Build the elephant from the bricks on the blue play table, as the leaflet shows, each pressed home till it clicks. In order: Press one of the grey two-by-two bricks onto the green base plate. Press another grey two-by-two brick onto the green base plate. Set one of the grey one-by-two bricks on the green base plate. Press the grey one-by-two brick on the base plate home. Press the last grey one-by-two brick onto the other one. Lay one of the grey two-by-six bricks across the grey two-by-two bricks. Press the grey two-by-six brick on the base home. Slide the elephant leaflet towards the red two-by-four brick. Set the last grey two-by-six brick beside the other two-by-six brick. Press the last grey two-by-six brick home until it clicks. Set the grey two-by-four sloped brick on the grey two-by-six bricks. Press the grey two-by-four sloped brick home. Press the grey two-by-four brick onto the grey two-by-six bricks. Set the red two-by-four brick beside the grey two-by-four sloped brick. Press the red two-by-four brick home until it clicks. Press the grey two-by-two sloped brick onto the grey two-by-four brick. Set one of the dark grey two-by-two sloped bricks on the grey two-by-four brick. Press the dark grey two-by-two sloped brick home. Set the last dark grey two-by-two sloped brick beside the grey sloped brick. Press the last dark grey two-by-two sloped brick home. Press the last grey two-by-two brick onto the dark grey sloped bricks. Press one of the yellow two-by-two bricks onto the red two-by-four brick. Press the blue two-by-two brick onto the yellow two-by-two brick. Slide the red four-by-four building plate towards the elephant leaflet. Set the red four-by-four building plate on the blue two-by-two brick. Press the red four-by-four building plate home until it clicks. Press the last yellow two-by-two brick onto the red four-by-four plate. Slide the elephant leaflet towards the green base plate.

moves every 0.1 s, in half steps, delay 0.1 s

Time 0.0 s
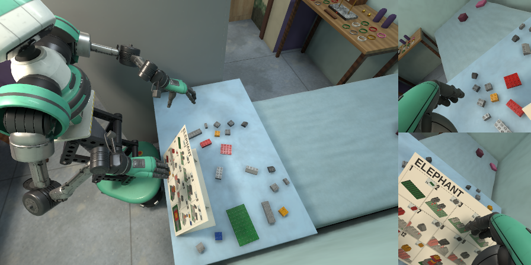C558 R450674316501600500598499521096t515488623i521606624m504606625r487607622l472604602e358671291 L477665395500600500402500478096t515512623i521394624m504394625r487393622l472396602e410647458

hold
L504500499500508500500
L512500498500518500500
L522502496500532500500
L530502495500546500500
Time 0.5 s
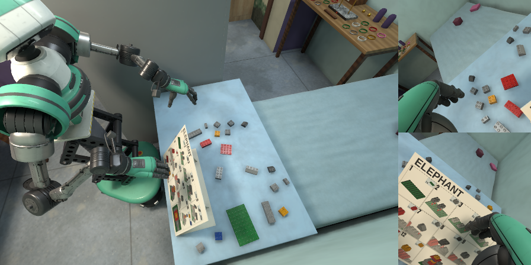C558 R450674316501600500598499521096t515488623i521606624m504606625r487607622l472604602e358671291 L478665395500600500401500484096t515512623i521394624m504394625r487393622l472396602e410647458

L536504493500558500500
L540504492498564501500
L542504491497568499500
L542504491497568499500
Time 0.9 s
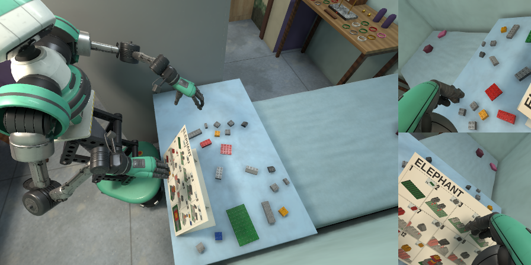C558 R450674316501600500598499521096t515488623i521606624m504606625r487607622l472604602e358671291 L485666393499600501402499521096t515512623i521394624m504394625r487393622l472396602e410645461

L542504491499568498500
L543504491499566498500
L539502490499562498500
L533502492497554499500
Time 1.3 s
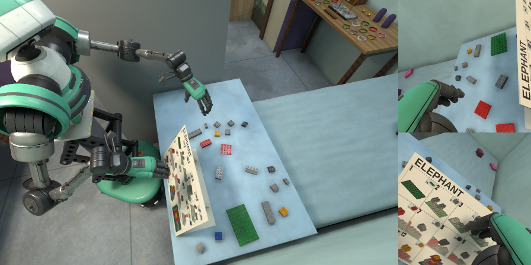C558 R450674316501600500598499521096t515488623i521606624m504606625r487607622l472604602e358671291 L494667391500600500427499568096t515512623i521394624m504394625r487393622l472396602e413641458

L526502495500542500500
L520502497500530500500e514468469
L509500497500518500500e509476484
L504500501499508498500
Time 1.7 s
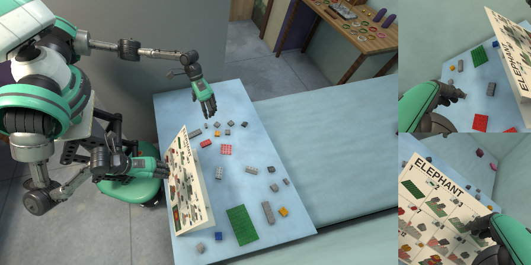C558 R450674316501600500598499521096t515488623i521606624m504606625r487607622l472604602e358671291 L499668390499600500448500586096t515512623i521394624m504394625r487393622l472396602e416634450

hold
hold
hold
Lm500502500
Li498500500m500519499r500511501l500502501
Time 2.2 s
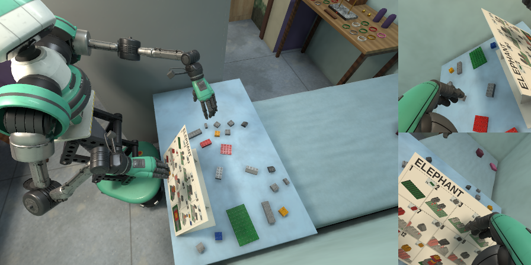C558 R450674316501600500598499521096t515488623i521606624m504606625r487607622l472604602e358671291 L500668390500600500450500587096t515512623i521394624m504394625r487393622l472396602e417633450

Li496500500m500544485r500542494l502524507
Li495500500m501556462r502564467l506554496
Lm502543456r503552448l507562468
Li498500500m502519468r502525453l504539454
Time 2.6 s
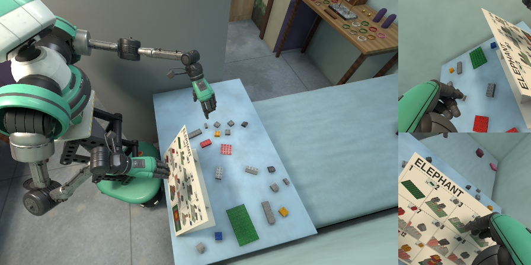C558 R450674316501600500598499521096t515488623i521606624m504606625r487607622l472604602e358671291 L500668390500600500450500587086t515512623i518395624m504426618r487421621l473409608e417633450

Lr501504475l501512464
Lm501501494l500500485
Li500501500m500500495r500500497l501500494
L494508500500496500500t500494501i499506501
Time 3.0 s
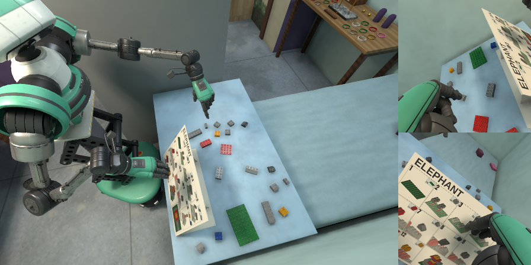C558 R450674316501600500598499521096t515488623i521606624m504606625r487607622l472604602e358671291 L500668390500600500450500587071t515512623i516395624m506456579r490460568l478461564e417633450

L485526501500490500500t500489501i499511501
L471550502500484500500t500488501i500514501
L456570503500478500500t500487500i500514500
L446584503500472500500t500491500i500502500
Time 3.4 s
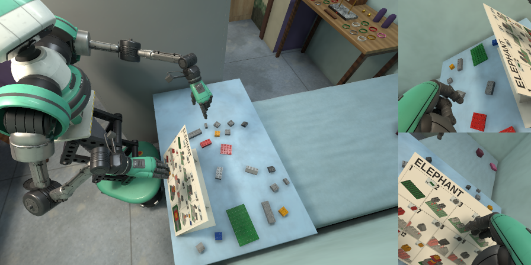C558 R450674316501600500598499521096t515488623i521606624m504606625r487607622l472604602e358671291 L497673390500600500444500583056t515502624i515406625m506456574r490460566l479461560e415638454

L442596504500468500500t500488500i500510500m500500499r500499499l500500499
L439600503500468500500t500497500i500503500m500501500r500499500
L439602503501466502500t500492500i500509500m500500499
L439600503499466503500t499500500i500499500m500500501
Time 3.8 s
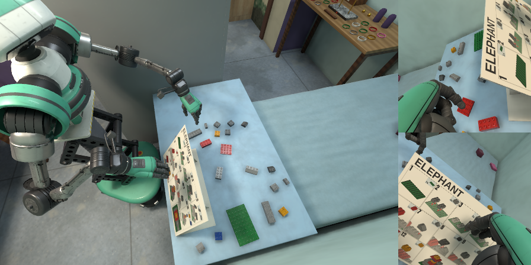C558 R450674316501600500598499521096t515488623i521606624m504606625r487607622l472604602e358671291 L486692391501600500428500570039t515490624i515417625m506456574r490460566l479461559e405652463

L439602503498466501500e447552517
L439600503500468500500t500502500
L442598504500468500500
L448590502500470500500
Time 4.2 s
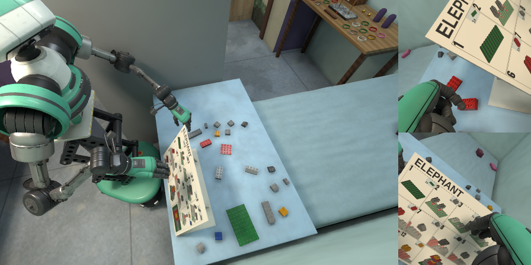C558 R450674316501600500598499521096t515488623i521606624m504606625r487607622l472604602e358671291 L473713392500600500414500550038t514490624i515416625m506457575r490459566l479461559e395663466

L456580503500474500500
L468562501502480499500
L482546502502488499500
L492528501
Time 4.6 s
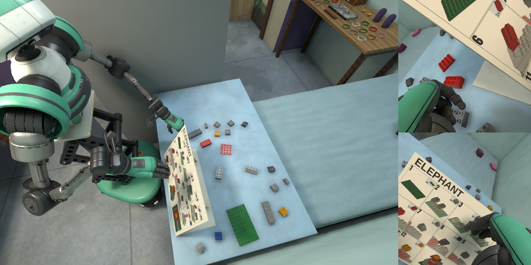C558 R450674316501600500598499521096t515488623i521606624m504606625r487607622l472604602e358671291 L464729393500600500406500534039t515490624i515416625m506456575r490459566l479461559e385672465

hold
hold
hold
hold
L500502500t500499500i500501500
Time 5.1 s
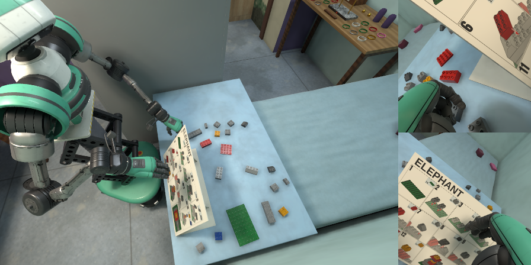C558 R450674316501600500598499521096t515488623i521606624m504606625r487607622l472604602e358671291 L463733393500600500405500532039t515490624i515416625m506456575r490459566l479461559e384673464

L498518501500496500500t500494500i500506500
L496532501t500488500i500512500
L498536501t500489500i500512500
L500528500498498501500t500490500i500512500
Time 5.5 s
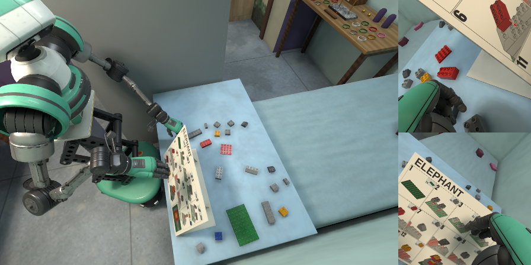C558 R450674316501600500598499521096t515488623i521606624m504606625r487607622l472604602e358671291 L463736393500600500405500530031t515485624i515421625m506456575r490459566l479461559e383674463

L500518500t500491500i500511500
L500510500500500500500t500492500i500505500
L500504500t500501500
Lt501493498i501509498m500500498r500500499
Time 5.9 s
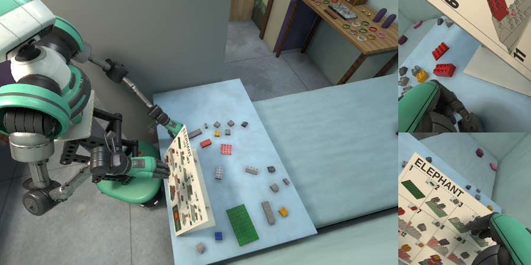C558 R450674316501600500598499521096t515488623i521606624m504606625r487607622l472604602e358671291 L463740393500600500404500529016t515476625i515433626m506457575r490459566l479461559e382675461

Lt502484495i503518494m500500497r500500497l501500497
Lt502478493i503523492m500500497
Li503521492m500500497r500500497
Lt502477493i503522492m500500497r500500497l501499497
Lm500500497
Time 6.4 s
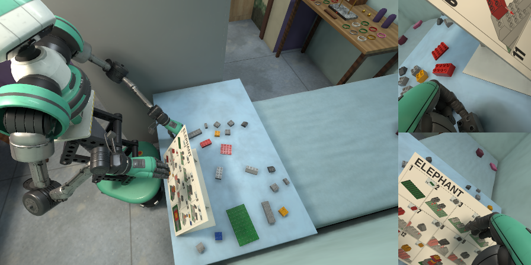C558 R450674316501600500598499521096t515488623i521606624m504606625r487607622l472604602e358671291 L463741393500600500405500530014t515475624i515435625m506456572r490459563l479461557e382675461

Li504522493m500500497r500500497
Lm500500497r500500497l500500498
hold
Lm500500497r500499497l500500498
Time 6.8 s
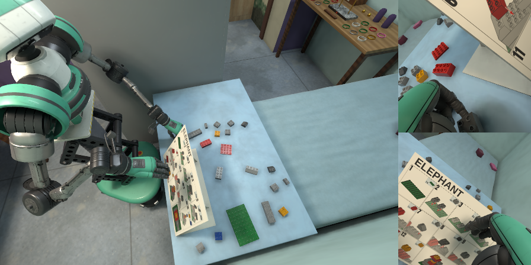C558 R450674316501600500598499521096t515488623i521606624m504606625r487607622l472604602e358671291 L463741393500600500405500530014t515475624i516434625m506456568r490460560l479460554e382675461

hold
Lm500500497l500499499e508494505
Le525480516
Lm500499498r499499499l500499499e543464525
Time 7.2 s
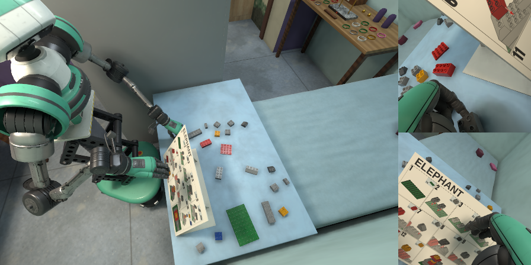C558 R450674316501600500598499521096t515488623i521606624m504606625r487607622l472604602e358671291 L463741393500600500404500530014t515475624i516434625m506456564r490459557l479460552e383674461

L500502500e550452527
Le552448521
L498502501e552446515
Le552444509
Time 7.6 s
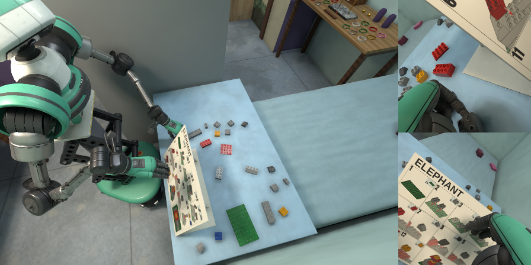C558 R450673316501600500598499521096t515488623i521606624m504606625r487607622l472604602e358671291 L463741393500600500404500530015t515475624i516434625m506455563r490458556l478459551e392666466

Le550442503
L499502503e548442498
Le547442489
Le545440484
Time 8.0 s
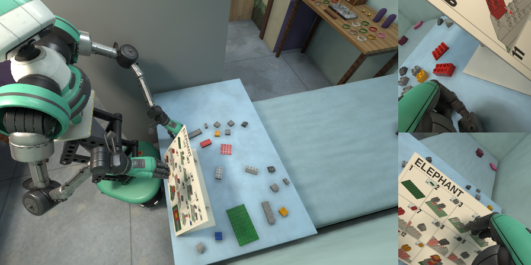C558 R450674316501600500598499521096t515488623i521606624m504606625r487607622l472604602e358671291 L463741393501600500404501529015t515475624i516434625m506455563r490458556l478459551e402654467

L498504501501500502500e542440476
L499504503e539442471
Le526460478
hold
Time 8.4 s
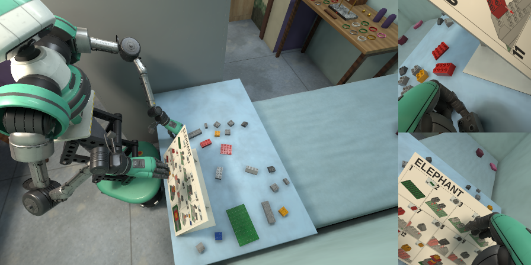C558 R450674316501600500598499521096t515488623i521606624m504606625r487607622l472604602e358671291 L463740393501600500404501529015t515475624i516434625m506455563r490458556l478459551e411642463

hold
hold
hold
R518490521506494500500 L497480499e498496511
R536480542514488497500 L497454499e495490527
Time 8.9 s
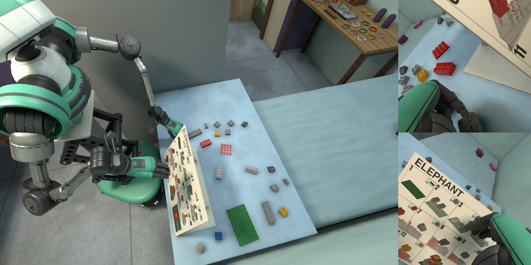C558 R450674316501600500598499521096t515488623i521606624m504606625r487607622l472604602e358671291 L463740393500600500404500529015t515475624i516434626m506455563r490458556l478459551e412640462

R555466565519480495500 L501422497500496500500e491486539
R565456579521476494500 L501404497500492500500e495472538
R569444590521470494500 L501388497500490500500t503478494r500499499l500499500e503452531
R566436593521468493500 L501382497500488500500e507440525
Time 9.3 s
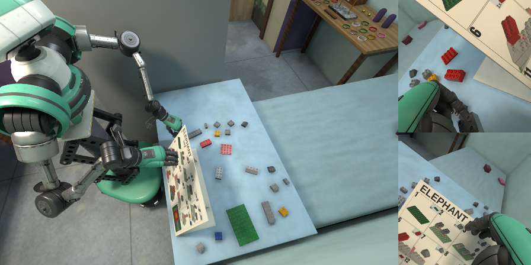C558 R460668328502599511594494533096t515488623i521606624m504606625r487607622l472604602e373670289 L463727393500600500404500526015t515475624i516434626m506455563r490458556l478459551e411636469

R560430595516468492500 L501378497501486502500e507440519
R556426597514468491500 L502378499501484502500e505438515
R551420599510466488500 L500378500501484502500e504438511
R544416599508464487500 L500380500500486500500e503440508
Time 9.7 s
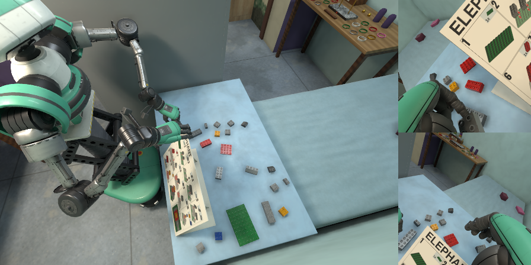C558 R473654347503597523584486552096t515488623i521606624m504606625r487607622l472604602e396665290 L463702393500600500401500517015t516475624i516434626m506455563r490457556l478458551e413624473

R538412599502462487500e608458557 L501378497500486500500e501440504
R532410599499462485500e605452568 L501382497501486502500e500442500
R525406597494462483500e599440573 L500392500501486502500e499448498
R519404593489464483500e589430576 L500408500502488499500e499458496
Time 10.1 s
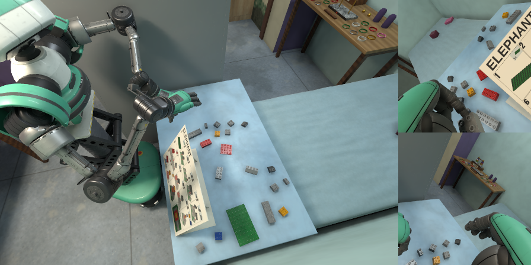C558 R481637367504597525566479572096t515488623i521606624m504606625r487607622l472604602e419655300 L463678393500600500400500507015t516475624i516434626m506455563r490457556l478458551e413612475

R512406585485468482500 L502426499500492500500e497466499
R505414573482472481500 L499446498500494500500
R503430554485478482500 L500472500
R500446536489484487500 L499488498
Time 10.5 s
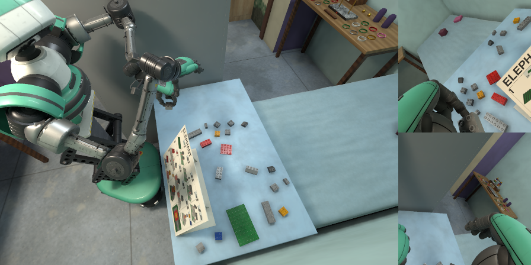C558 R485620382510598517548480586096t515488623i521606624m504606625r487607622l472604602e435640315 L463663393500600500400500501015t516475624i516434626m506455563r490457556l478458551e412604474

R498470518493492492500
hold
hold
hold
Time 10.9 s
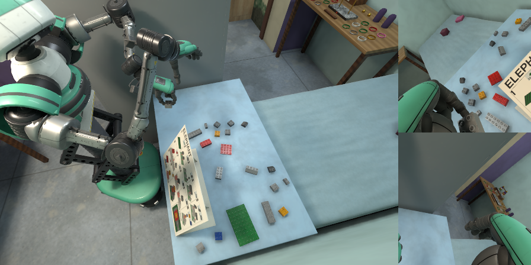C558 R485611388516598511538484591096t515488623i521606624m504606625r487607622l472604602e439633320 L463661393500600500400500499015t516475624i516434626m506455563r490457556l478458551e412604474

R500500500 B501499497
B504497490
B507493478
B511489466
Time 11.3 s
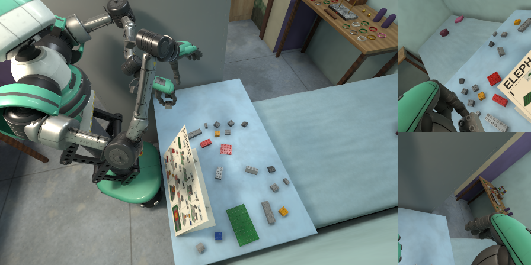C558 R485611387516598511539484591096t515488623i521606624m504606625r487607622l472604602e439633318 L463661391500600500400500500015t516475624i516434626m506455563r490457556l478458551e414604473

Lt503477493 B515486454
B519483445
B521480436
B523477429
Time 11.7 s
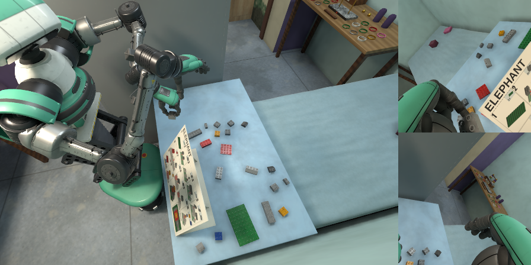C558 R491611366518598509549484585096t515488623i521606624m504606625r487607622l472604602e436633304 L470661373500600500401500513015t516475624i516434626m506455563r490457556l478458551e430604461

B524475423
B525474419
B526473417
B527473417
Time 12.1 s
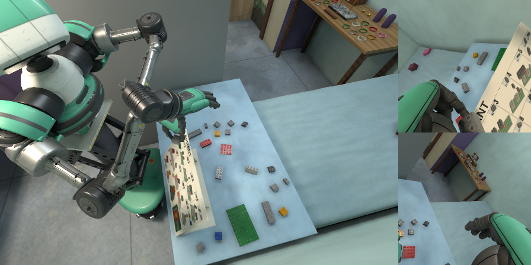C558 R495611334519598505564484575096t515488623i521606624m504606625r487607622l472604602e428633280 L475661345500600500405500531015t516475624i516434626m506455563r490457556l478458551e455604434

B526474419
B524475423
B523477428
L496498502 B521479436
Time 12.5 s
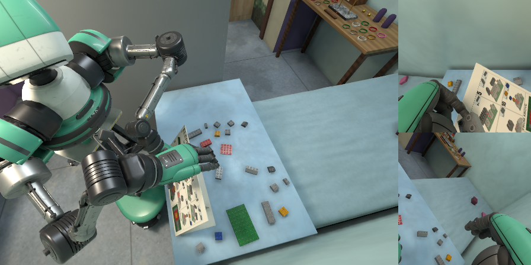C558 R490612288519598501581484556096t515488623i521606624m504606625r487607622l472604602e413633257 L474661304500600500416500554015t516475624i516434626m506455563r490457556l478458551e476604401

B518482444
B515485454
B512490465
B508493477
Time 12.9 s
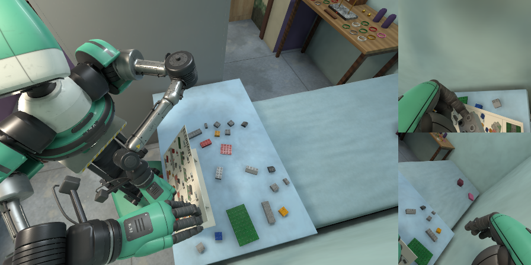C558 R480612261519598497590483541096t515488623i521606624m504606625r487607622l472604602e399633242 L467661279500600500426500567015t516475624i516434626m506455563r490457556l478458551e485604374

B503497489
hold
hold
hold
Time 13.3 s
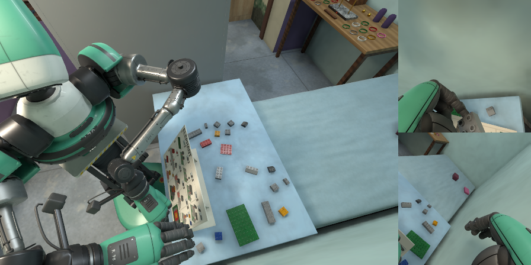C558 R477612254519598497591483538096t515488623i521606624m504606625r487607622l472604602e396633239 L465661273500600500429500570015t516475624i516434626m506455563r490457556l478458551e487604367

hold
hold
hold
hold
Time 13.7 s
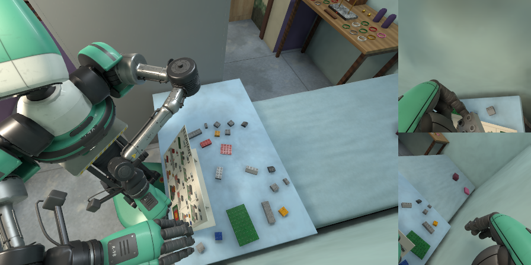C558 R477611255519598496591484538096t515488623i521606624m504606625r487607622l472604602e396633239 L465661274500600500429500570015t516475624i516434626m506455563r490457556l478458551e486604367

R499498502
hold
hold
hold
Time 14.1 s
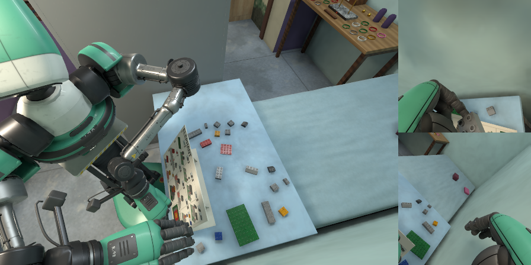C558 R477611255519598496591484538096t515488623i521606624m504606625r487607622l472604602e396633239 L464661274500600500429500570015t516475624i516434626m506455563r490457556l478458551e487604367

R500498500 L500498500
Re504502500 Le502504501
Re508506497 Le502508501
Re511508496 Le503514499
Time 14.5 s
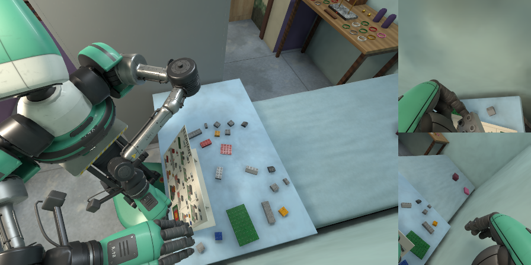C558 R477611255519598496591484538096t515488623i521606624m504606625r487607622l472604602e396633239 L464661274500600500429500570015t516475624i516434626m506455563r490457556l478458551e487604367

R500498500e514508498 L500496500e504516500
Re516508499 Le504516500
Re517510497 Le505520498
R497496501e519510498 Le505522498
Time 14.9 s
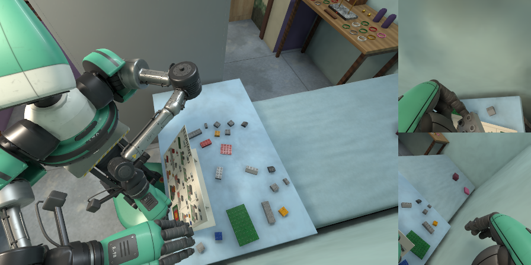C558 R477611255519598496591484538096t515488623i521606624m504606625r487607622l472604602e399635239 L465661274500600500429500570015t516475624i516434626m506455563r490457556l478458551e487607367

Re521510497 Le505524498
Re523510498 Le506526496
Re523512498 Le507528494
Re521510497 Le507526494
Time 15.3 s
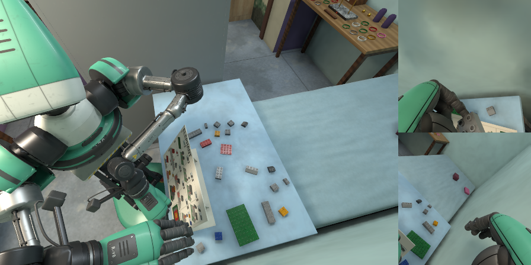C558 R477611255519598496591484538096t515488623i521606624m504606625r487607622l472604602e402638238 L464661274500600500429500570015t516475624i516434626m506455563r490457556l478458551e489612367

Re521510497 Le507526494
Re523510498 Le508528493
Re522510499 Le506530492
Re521508499 L501498498e506528492
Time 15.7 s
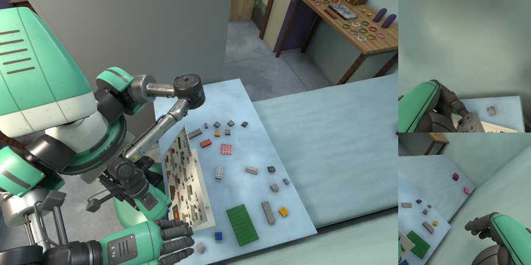C558 R477611255519598496591484538096t515488623i521606624m504606625r487607622l472604602e407640237 L464661274500600500429500570015t516475624i516434626m506455563r490457556l478458551e490618366

Re521508499 Le506528492
Re522510499 Le507532490
R502498501e523510502 Le508532488
R502498501e522508501 Le508530488
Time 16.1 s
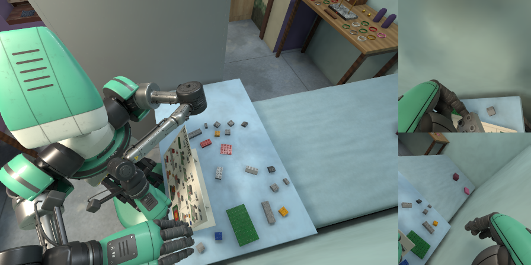C558 R477611255519598496591484538096t515488623i521606624m504606625r487607622l472604602e411642237 L464661274500600500429500570015t516475624i516434626m506455563r490457556l478458551e492624364

Re520508500 Le506530487
Re515508501 L500500500e505528489
Re513506501 L500500500e506520492
R500500500 Le504516495
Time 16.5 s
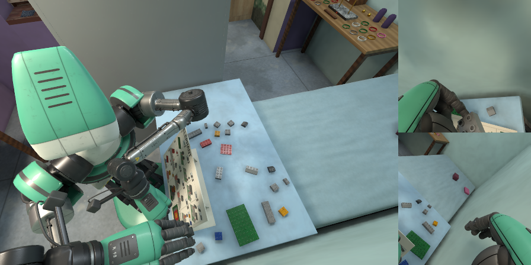C558 R477611255519598497591484537096t515488623i521606624m504606625r487607622l472604602e415644237 L464661274500600500429500570015t516475624i516434626m506455563r490457556l478458551e493631361

hold
Re504504502 L500502500e500510496
hold
hold
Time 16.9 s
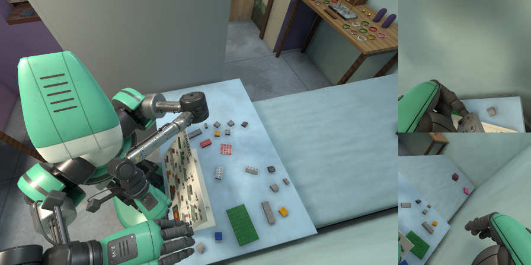C558 R477611255519598496591483537096t515488623i521606624m504606625r487607622l472604602e417644238 L464660274500600499429501570015t516475624i516434626m506455563r490457556l478458551e493633361

hold
hold
L520494505500502500500
L544488510500504500500
L577488514500506500500
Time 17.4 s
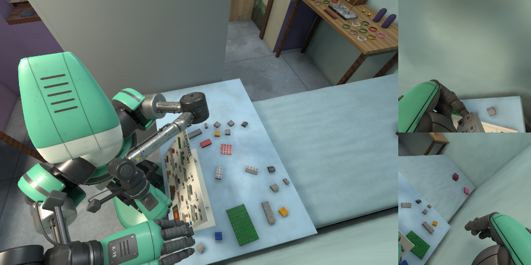C558 R477611255519598496591483538096t515488623i521606624m504606625r487607622l472604602e417644238 L466660274500600500429500571015t516475624i516434626m506455563r490457556l478458551e494633361

L601492516500510500500
L618496518500512500500
L624498518500512500500
L627502517500512500500
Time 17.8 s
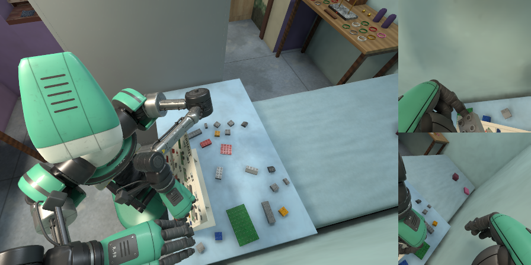C558 R477611255519598496591483537096t515488623i521606624m504606625r487607622l472604602e417645238 L485658277500600500434500575015t516475624i516434626m506455563r490457556l478458551e498638371

L627502517498512499500e512524541
L627504517498512499500e508518535
L626510519498512499500
L616532517500512500500
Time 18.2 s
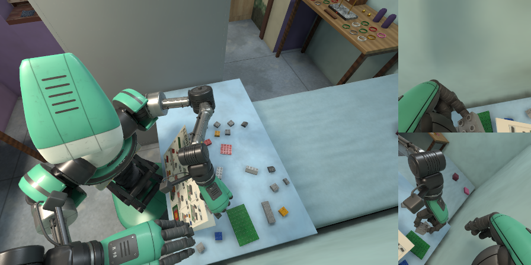C558 R477611255519598496591483537096t515488623i521606624m504606625r487607622l472604602e417645238 L511659281500600500441500581015t516475624i516434626m506455563r490457556l478458551e501643379

L601562516500512500500
L571592513498512499500
L544614510498512499500
L521626508499512497500e505554527
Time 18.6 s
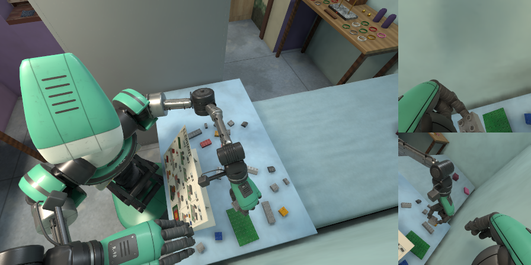C558 R477611255519598496591483538096t515488623i521606624m504606625r487607622l472604602e417645238 L530667284499600500447500585015t516475624i516434626m506455563r490457556l478458551e503651383

L512628508500512500500e502550529
L508626506500512500500e500550520
L508628506500512500500e497554516
L510626507498512499500e496550514
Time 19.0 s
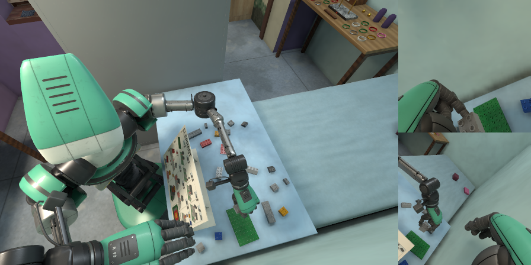C558 R477611255519598496591483537096t515488623i521606624m504606625r487607622l472604602e417645238 L535696285499600500456500590015t516475624i516434626m506455563r490457556l478458551e503662387

L510624507498512499500
L509610504498510499500
L505596503500508500500
L503572504500506500500
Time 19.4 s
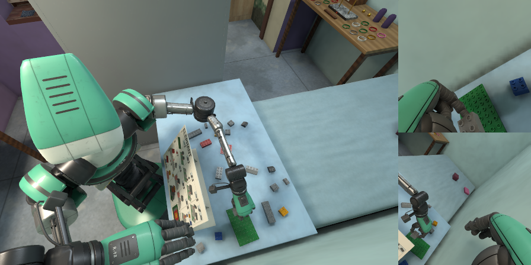C558 R477611255519598496591483537096t515488623i521606624m504606625r487607622l472604602e417645238 L538721286500600499463501593015t516475624i516434626m506455563r490457556l478458551e502672389

L501550503
L501526503
hold
L500500500
